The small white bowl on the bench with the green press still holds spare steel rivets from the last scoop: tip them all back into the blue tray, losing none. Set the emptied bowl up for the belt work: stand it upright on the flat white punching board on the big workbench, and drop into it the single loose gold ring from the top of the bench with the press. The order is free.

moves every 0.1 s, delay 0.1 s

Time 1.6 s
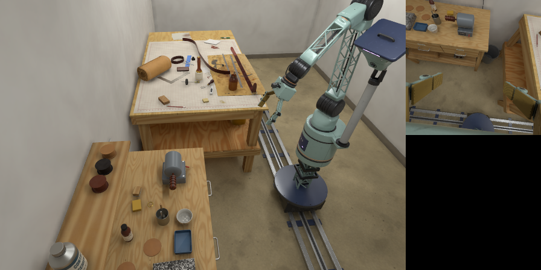C542 R592728551457590497494500600176e715588603

hold
B500503500
B500511500
B500521500
B500532501
B500541501
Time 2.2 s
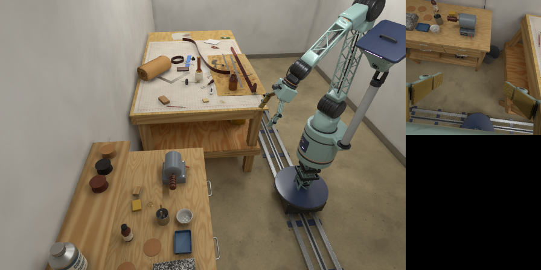C542 R592728545457590497493500600176e716588598

B501550501
B501556500
B500560500
B500563501
B501564501
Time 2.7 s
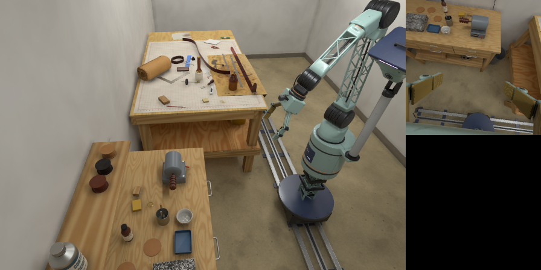C542 R595728516457590497493500600176e717588571

B501563501
B500560501
B500555501
B501549501
B501540500
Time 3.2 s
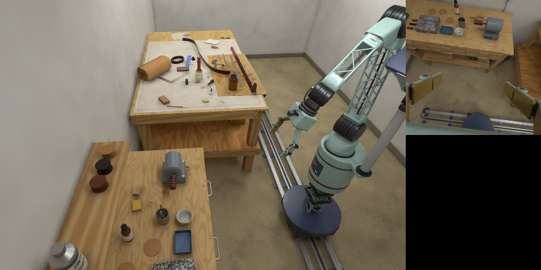C542 R597728483456590497493500600176e720588538

B500531500
B500521500
B500511500
hold
hold
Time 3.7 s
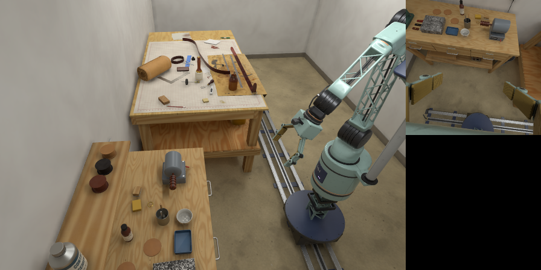C542 R598728471457590498493499600176e720588523

hold
hold
R497500500
R481500497500498503500
R463501494500497506500
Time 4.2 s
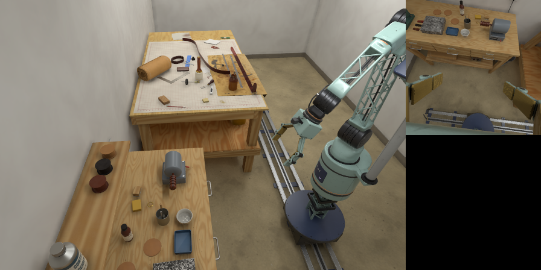C542 R596728471456590497493500600176e720588523

R451503493499496508500
R446503493499495509500
R443502492499494510500
R443504491499493510500
R444505492499493510500
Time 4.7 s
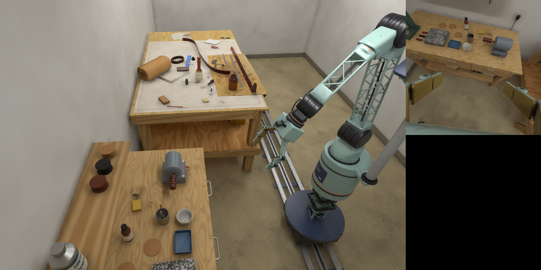C542 R569730467446584492483499599176e704591517

R444506493499492511500
R444508491498491510500
R444510491498491510460
R443510493498491510460
R444511494497490510460
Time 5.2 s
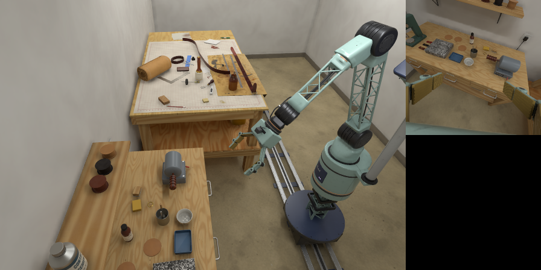C542 R540736462437575481468497595171e682597511

R443510496497490510460
R443512497497490510467
R445517496497489509500
R449524495497488509500
R454531494496487508500
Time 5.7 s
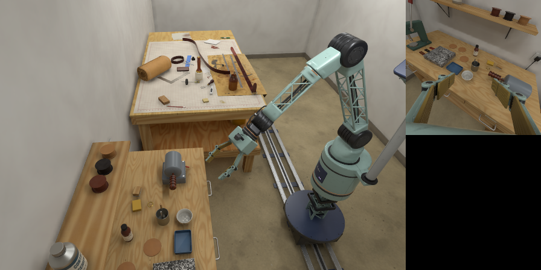C542 R511746460432565466451494587117e655609509

R459537492495487507500
R467543491494487505500
R473547489494487503500
R478550489494487502500
R483552488495489501500
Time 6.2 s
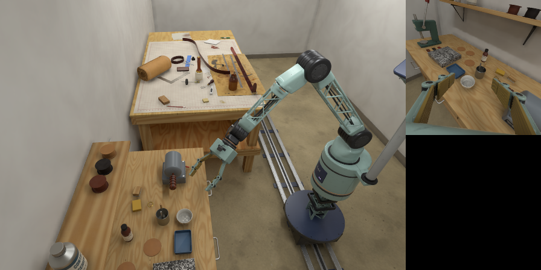C542 R493768455438557446432496574117e626629513

R487549487496491501500
R490543485497494501500
R491536486497496500500
R493526487
R496515493
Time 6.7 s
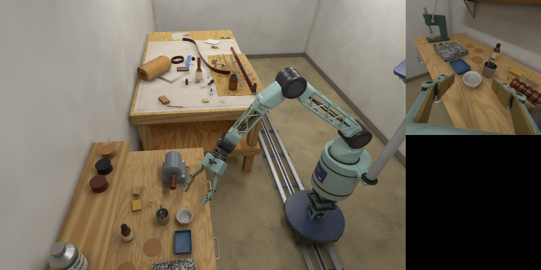C542 R486791448446554435423500564117e605651513

hold
hold
hold
R493512490
R485523481
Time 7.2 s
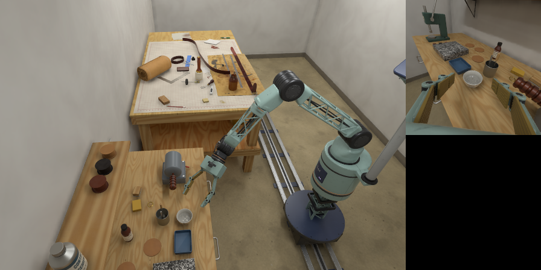C542 R485793447446553435423500564117e603654512

R480530475501500500500
R481525476
R483521478
R484520480
R487514484
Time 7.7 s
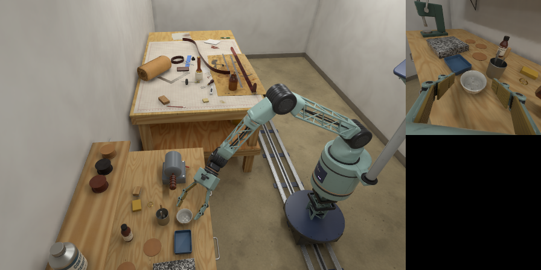C542 R475807435447555435423500564118e595668504

R489511487
R494506493
R498501498
hold
R500500500500501500460
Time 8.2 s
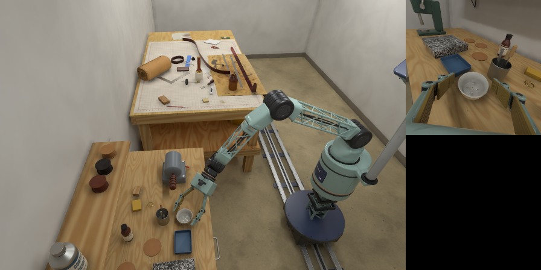C542 R472811430446554436423500564117e592675500

R500500500500500500460
R500499500500500500460
R500500500500500500460
R500500500500500500467
hold
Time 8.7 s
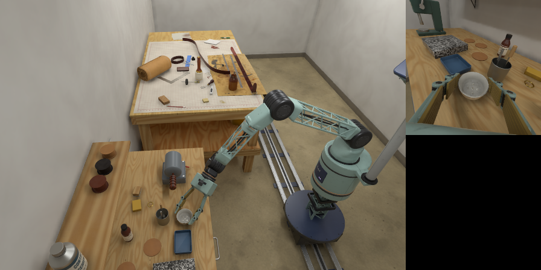C542 R472810430446554436423500564086e592674500

hold
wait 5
R500490500499501497500
R500481499498503494500
R501476498498504491500
R501479496497505490500
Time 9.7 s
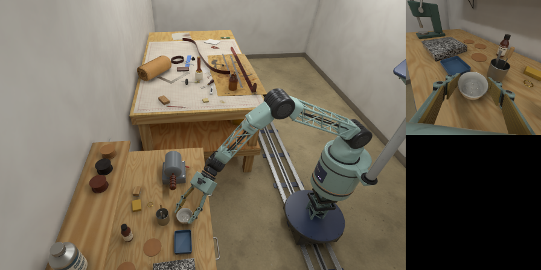C542 R472807430447555436425504566086e593672501

R502487493496505488500
R502492490495506487500
R502497488495507487500
R503499486495508487500
R504501483496508487500
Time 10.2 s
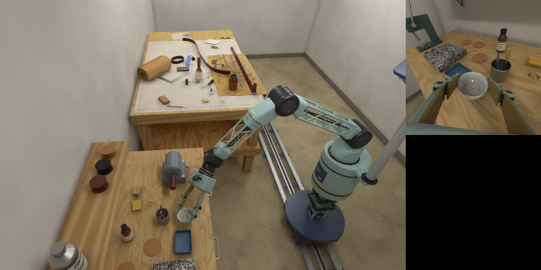C542 R473800426453562437436525572086e596667499

R505501480497508487500
R505499480497508488500
R505498482497508490500
R505498484497507491500
R504498486497506493500
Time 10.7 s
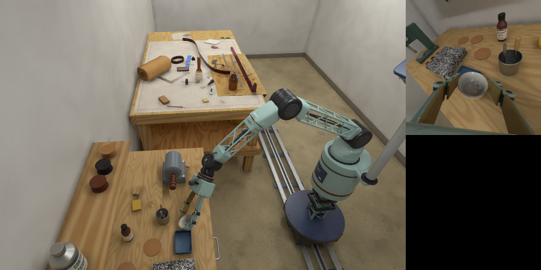C542 R475800416459567439455543578086e597668492

R502499493498503496500
hold
R500499500
hold
hold
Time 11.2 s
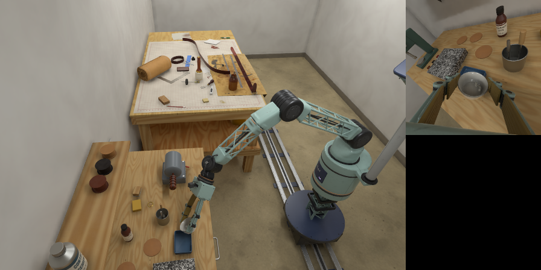C542 R476800413460569439463548579086e598668490

hold
R502499492499503496500
R504498484498507492500
R505497478497509489500
R505496476497510488500
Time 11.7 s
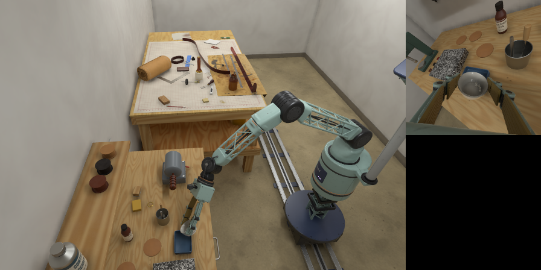C542 R477800408462570440472553580086e598668488

R503495476496511488500
R502495476496511489500
R501495477495512489500
R500496479495513489500
R499497482495514488500
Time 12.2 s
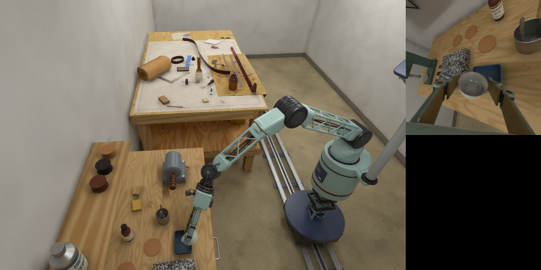C542 R478797396465574442502562579086e600670480

R497498486495514488500
R496500492494514489500
R495501496494515489500
R495500499493515489500
R495501500494515489500
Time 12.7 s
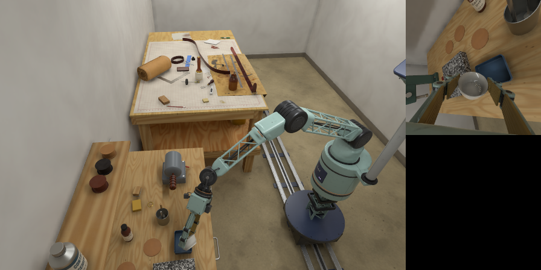C542 R476797390466576444536565567086e599674476

R495501502494515490500
R495501502493515491500
R495501502493515491500
R495501502493516491500
R496502503493516492500
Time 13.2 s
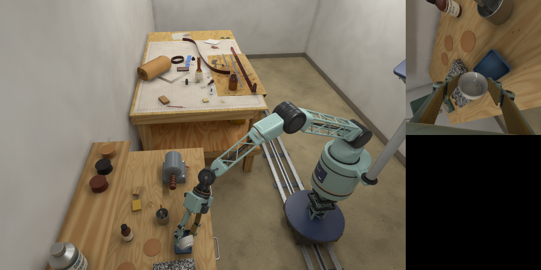C542 R473798391465575444564563544086e598676476

R497501503492515492500
R497502503491515492500
R496501504491515493500
R497501504491515494500
R498502504491516494500
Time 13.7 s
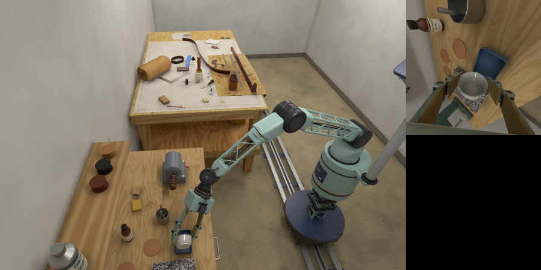C542 R471799393459571443581557513086e599675477

R499502504490515494500
R499501504490515495500
R499501504490513496500
R500502503491512497500
R500501504491512498500
